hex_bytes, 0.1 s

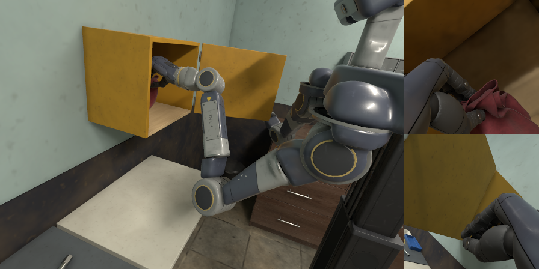R 175 259 1046, -50 45 -74, -35 -89 -30, 0, tips 14 43 124, 21 52 126, 4 51 125, -13 51 121, -28 52 109. L -162 142 741, -70 62 36, 55 78 -29, 5, tips 17 -29 124, 22 -50 126, 4 -48 126, -12 -48 122, -28 -49 109. Base. Camera 1428, 5 38 92, 99 -14 0

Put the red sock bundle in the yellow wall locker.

87C89D7A77D183C856FFF8008008008008008008008008008008008008008008007E776E8DE8017F97F7FFF800800800800800800800800800800800800800800800800800800
